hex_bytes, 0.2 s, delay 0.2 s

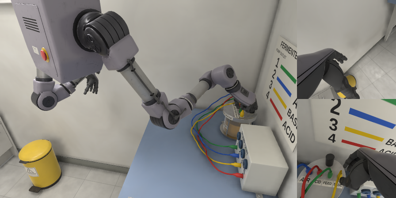R 431 515 776, 15 95 27, 88 0 -48, 29, tips 16 24 124, 22 68 125, 5 67 125, -11 40 66, -27 38 59. L -382 559 1069, -32 88 -35, -21 -42 -88, 96, tips 15 12 123, 26 -105 124, 5 -106 125, -16 -106 122, -40 -102 103. Base. Camera 713, -2 50 86, 100 4 0

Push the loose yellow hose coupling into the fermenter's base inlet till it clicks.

7AE69C75E77976E58EB97800800800800800800800800800800800800800800800800800800800800800000800800800800800800800800800800800800800800800800800800
